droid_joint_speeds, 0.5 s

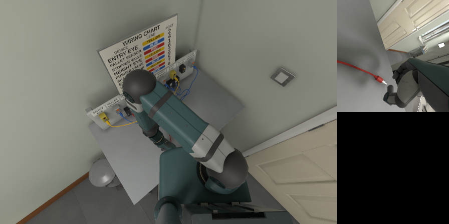R joints -50 63 120 36 158, 201 168 52, -22 9 -97, -38 -92 0, 12, tips 17 28 107, 18 66 108, 6 44 74. Torso joints 859. Camera 5 172 941, 47 -1 -88, -2 -100 0

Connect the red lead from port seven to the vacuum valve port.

[0.04, 0.19, -0.11, 0.00, 0.01, 0.88, 0.000, 0.000, 0.000, 0.000, 0.000, 0.000, 0.000, 0.000, 0.000, 0.000]
